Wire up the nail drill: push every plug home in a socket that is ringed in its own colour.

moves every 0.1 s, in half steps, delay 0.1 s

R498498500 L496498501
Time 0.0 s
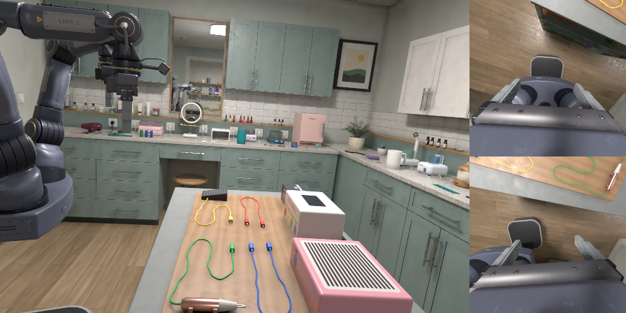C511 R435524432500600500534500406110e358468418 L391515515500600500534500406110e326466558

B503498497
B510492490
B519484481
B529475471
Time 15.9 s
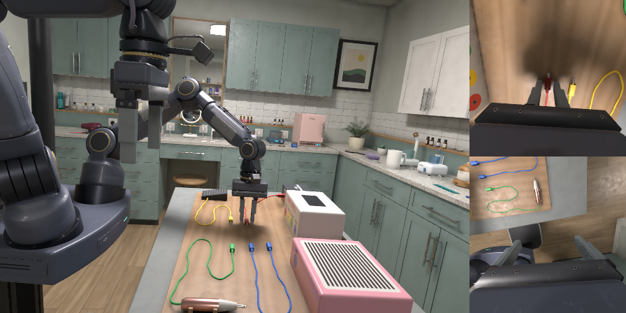C511 R467524361500600500498500400110e390468375 L519597473500600492400500497023e461499516

hold
hold
R498498500500500500460 L498498500498500500476
R498498500500500500460
R499498502500500500460 L499498502500500500500
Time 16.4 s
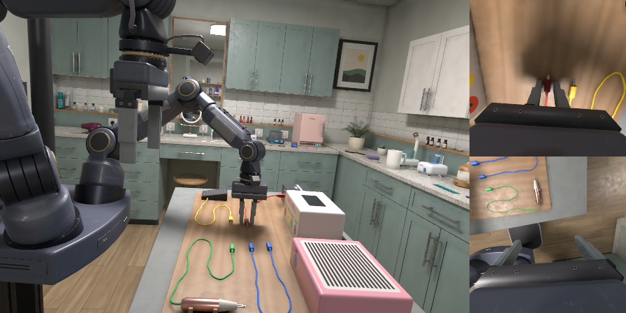C511 R467524361500600500498500400110e390468375 L519598473500600491400500497023e462500515

hold
hold
R496500501500500500460
R496500501500500500460
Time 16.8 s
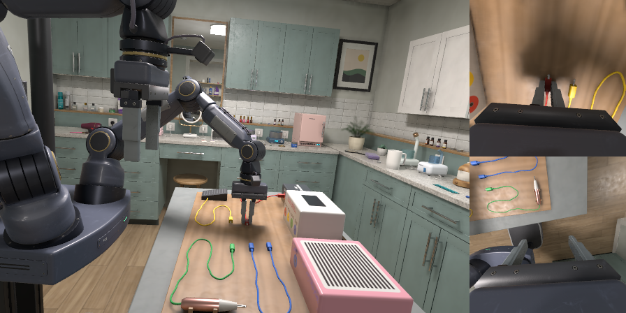C511 R467524361500600500498500400077e390468375 L519598473500600491400500497011e462500516

R498498500500500500460
R498498500500500500469
hold
hold
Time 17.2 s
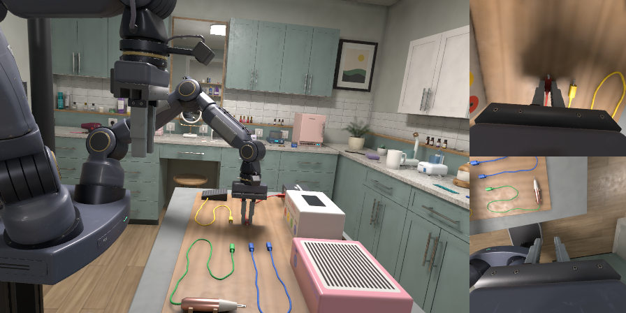C511 R467524361499600500498500400024e390468375 L519598473500600491400500497011e462500516

hold
R501500504500500498500
R519506520499498494500
R540514538500496490500
R566526558500492484500
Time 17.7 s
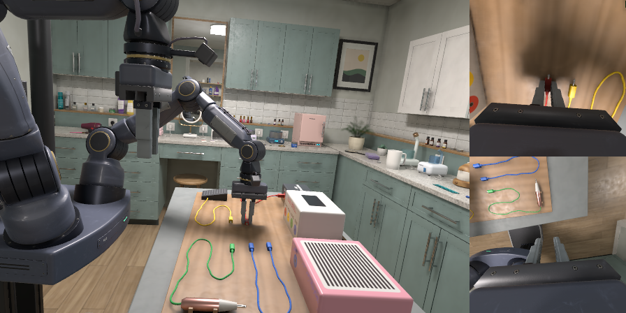C511 R470525363502600500499500400024e390468375 L519598473500600491400500497011e462500516

R583532572501490479500
R592534581501490477500
R591534579501492477500
R594534584503490477500
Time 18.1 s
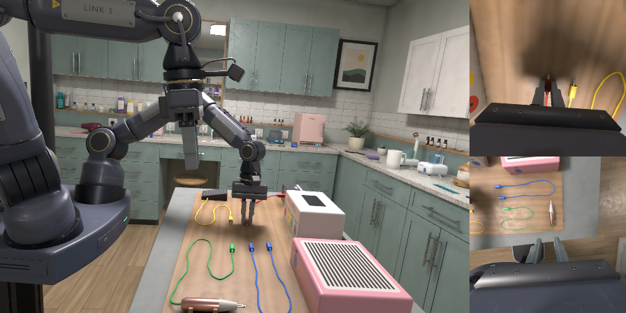C511 R490533380518598501506500400024e402473365 L519598473500600491400500497011e462500516

R592534583503490477500 L500494500
R594534582503490477500 L503472503500490502500
R592534583503490477500e588536489 L508450508499476504500
R592532581503492477500e588538497 L518450514498452509500
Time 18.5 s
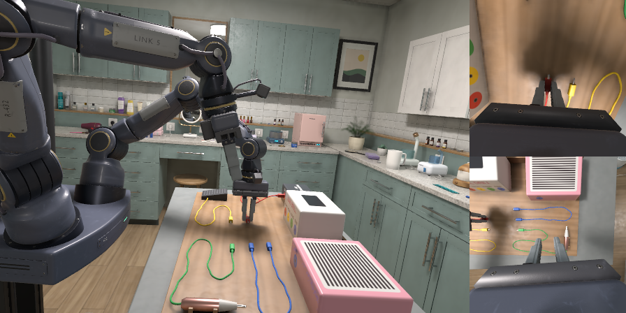C511 R510540397533594504513500401024e419480361 L520592474499600491401498489011e461498515

R592532581503492477500 L527462518497430511500
R594534582505490476500 L533474519493416514500
R592532581505490476500 L535480516491414513500
R593532580505490476500 L537482516490414511500
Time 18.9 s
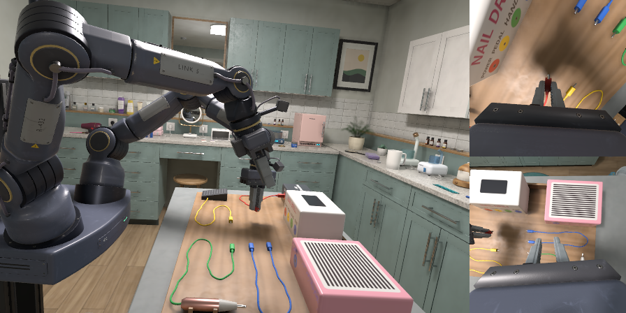C511 R529548414547588510520500402024e437487365 L527586477497599485422488438011e461498514

R594532582505490476500 L537484516488414509500
R591532579505492478500 L536486514487416507500
R592530581505492476500e575556546 L538488513487418505500
R591530579506490476500e571560549 L538500513486428503500
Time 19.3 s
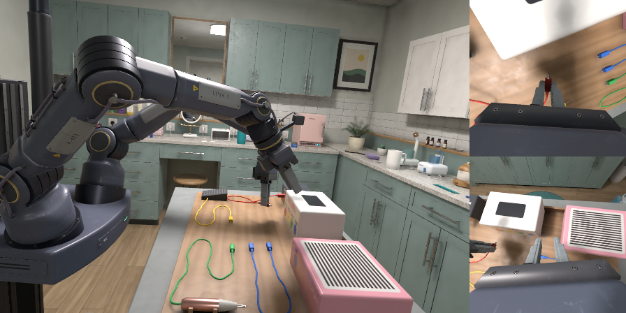C511 R547554430557580515526500403024e449494372 L534584480502597477466479408011e462499515

R591532577507490478500e565562556 L536514512488440501500
R588534573505492478500e560564562 L529530508494460499500
R575536564505492480500 L519538502498484499500
R549542540 L510526500
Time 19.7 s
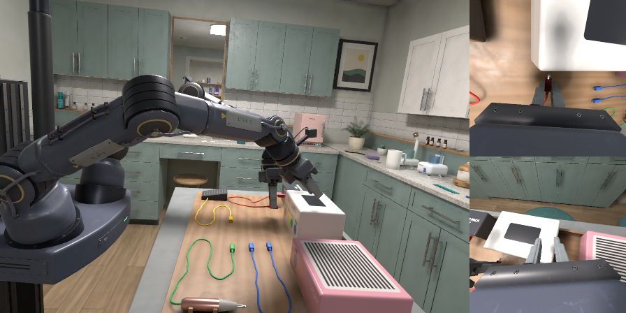C511 R565561446567570523532500405024e463506383 L541588482510596473502473404011e463502515

R523546517502498493500 L504508499500500500500
R507530502 L502498500
R500518498
R500510498
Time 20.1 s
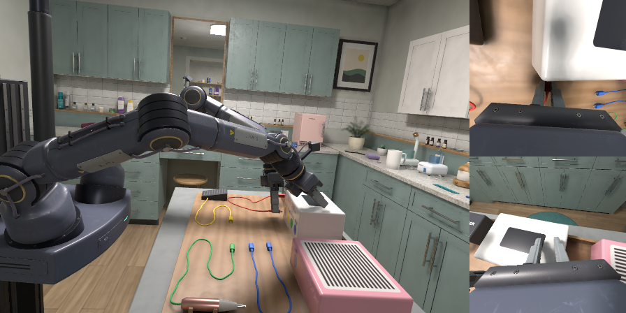C511 R570569450570567525534500406024e468514389 L543590482510596473502472404011e465504514

R498508499 L498498500
R498504499
hold
hold
hold
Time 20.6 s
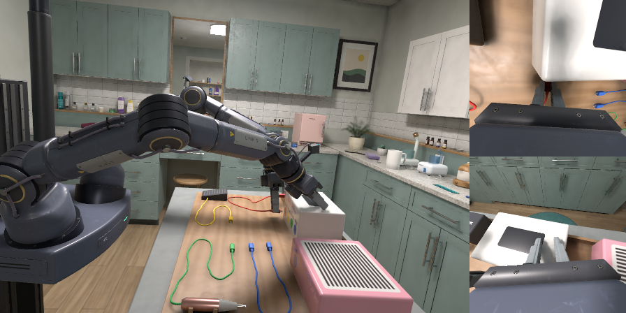C511 R570570450570567525534500406024e468514389 L543590482510596473502472404011e465505514

R498506499 L502498500
R498508499 L504498499500498502500
R498512499 L504500499
R496514499 L506500499
R496516499 L506498499
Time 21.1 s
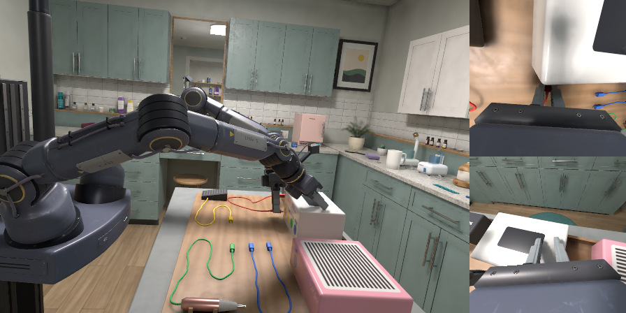C511 R570570450571566526534500406024e468514389 L544590482509596473503473404011e466506514

R498520499 L508498500
L512498499
L516500500
L518498500
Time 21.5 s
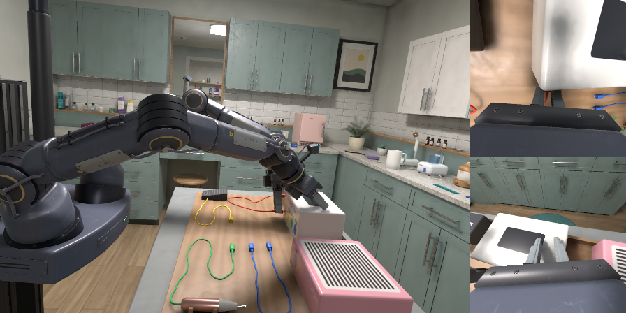C511 R570570450571565526534500406025e468514389 L545590482509596473503473404011e468508513

L523500501
L523500501
L523500501
R498520499 L523500501
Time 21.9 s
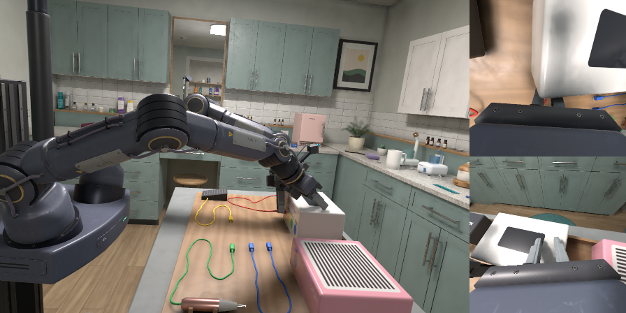C511 R570570450571565526534500406025e468514389 L547590482507596473503473404011e469511512

hold
hold
hold
L510500500
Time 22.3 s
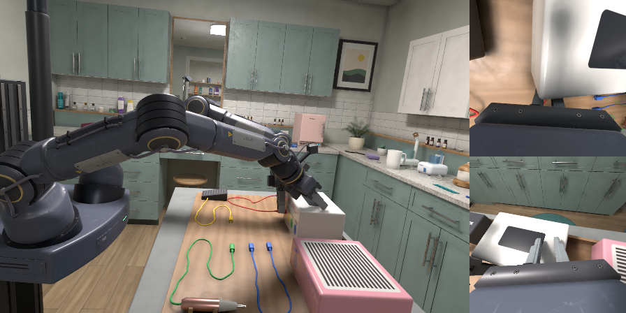C511 R570570450571565526534500406025e468514389 L548590482506596473503473404011e470513511

L500500500
L498500500
hold
hold
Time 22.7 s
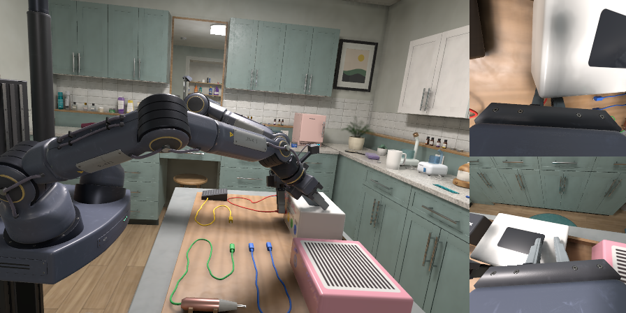C511 R571570450571565526534500406025e468514389 L548590482509596473503472404011e469510512

L498498499500500498512
hold
hold
hold
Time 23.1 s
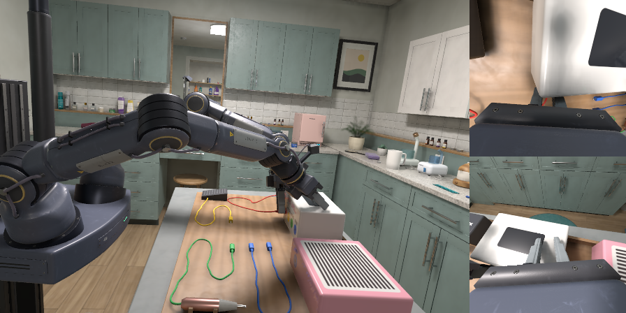C511 R571570450571565526534500406025e468514389 L547590482509596473503472404022e469510512

L499494502
L492472508502504500500
L478450511502512500500
L454452507507538496500
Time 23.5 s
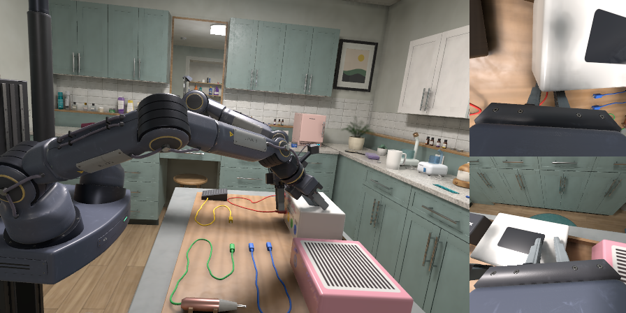C511 R570570450571565526534500406025e468514389 L546585483509596473499473404023e466506514

L432470500511564495500
L424486492513578493500
L423494490512582491500
L425498489510582489500
